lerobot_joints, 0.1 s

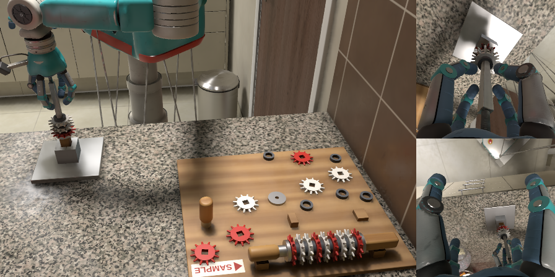R joints 100 13 -52 86 96 -110 5, 350 60 1178, 0 0 -100, 0 100 0, 126, tips 0 -73 123, 72 0 123, 0 72 123, -72 0 123. L joints 83 67 -72 105 -81 90 1, 448 271 1064, -2 0 -100, 58 -82 -1, 34, tips 0 24 123, 24 0 123, 0 -23 122, -24 0 122. Torso joints 501. Base. Camera 801 1115 1568, -57 -57 -59, -70 71 0
{"right_j1.pos": 99.7, "right_j2.pos": 12.9, "right_j3.pos": -52.4, "right_j4.pos": 86.0, "right_j5.pos": 96.4, "right_j6.pos": -110.0, "right_j7.pos": 5.4, "right_grip.pos": 100, "right_thumb_x.pos": 0.0, "right_thumb_y.pos": -72.6, "right_thumb_z.pos": 123.2, "right_index_x.pos": 72.4, "right_index_y.pos": 0.0, "right_index_z.pos": 123.3, "right_middle_x.pos": 0.0, "right_middle_y.pos": 72.4, "right_middle_z.pos": 123.3, "right_ring_x.pos": -72.4, "right_ring_y.pos": 0.0, "right_ring_z.pos": 123.3, "left_j1.pos": 82.7, "left_j2.pos": 66.9, "left_j3.pos": -71.8, "left_j4.pos": 105.4, "left_j5.pos": -81.1, "left_j6.pos": 89.5, "left_j7.pos": 1.1, "left_grip.pos": 27, "left_thumb_x.pos": 0.0, "left_thumb_y.pos": 24.3, "left_thumb_z.pos": 122.7, "left_index_x.pos": 24.2, "left_index_y.pos": 0.0, "left_index_z.pos": 122.5, "left_middle_x.pos": 0.0, "left_middle_y.pos": -23.5, "left_middle_z.pos": 122.3, "left_ring_x.pos": -23.8, "left_ring_y.pos": 0.0, "left_ring_z.pos": 122.4, "t1.pos": 500.7, "forward.pos": 0.0, "left.pos": 0.0, "turn_left.pos": 0.0}

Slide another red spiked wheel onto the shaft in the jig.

{"right_j1.pos": 99.7, "right_j2.pos": 12.9, "right_j3.pos": -52.4, "right_j4.pos": 86.0, "right_j5.pos": 96.4, "right_j6.pos": -110.0, "right_j7.pos": 5.4, "right_grip.pos": 100, "right_thumb_x.pos": 0.0, "right_thumb_y.pos": -72.5, "right_thumb_z.pos": 123.2, "right_index_x.pos": 72.3, "right_index_y.pos": 0.0, "right_index_z.pos": 123.3, "right_middle_x.pos": 0.0, "right_middle_y.pos": 72.3, "right_middle_z.pos": 123.3, "right_ring_x.pos": -72.3, "right_ring_y.pos": 0.0, "right_ring_z.pos": 123.3, "left_j1.pos": 86.1, "left_j2.pos": 67.3, "left_j3.pos": -70.0, "left_j4.pos": 104.0, "left_j5.pos": -78.3, "left_j6.pos": 93.4, "left_j7.pos": 0.7, "left_grip.pos": 29, "left_thumb_x.pos": 0.0, "left_thumb_y.pos": 24.6, "left_thumb_z.pos": 122.7, "left_index_x.pos": 25.8, "left_index_y.pos": 0.0, "left_index_z.pos": 123.5, "left_middle_x.pos": 0.0, "left_middle_y.pos": -25.0, "left_middle_z.pos": 123.0, "left_ring_x.pos": -24.8, "left_ring_y.pos": 0.0, "left_ring_z.pos": 123.0, "t1.pos": 500.8, "forward.pos": 0.1, "left.pos": 0.1, "turn_left.pos": 0.0}
